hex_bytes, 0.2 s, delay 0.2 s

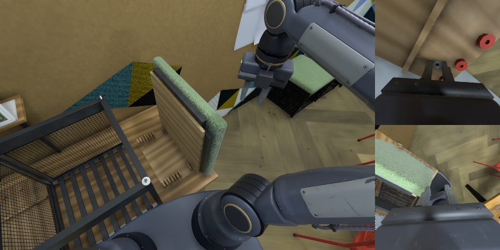R 183 354 347, -1 100 3, 95 2 -30, 36. L -664 859 -172, -2 100 -4, 90 0 -43, 23. Base. Camera 881, 0 82 58, 100 0 0

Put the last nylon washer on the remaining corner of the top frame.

800800800800800800AC483D7EF6098037FE80DD92800800800
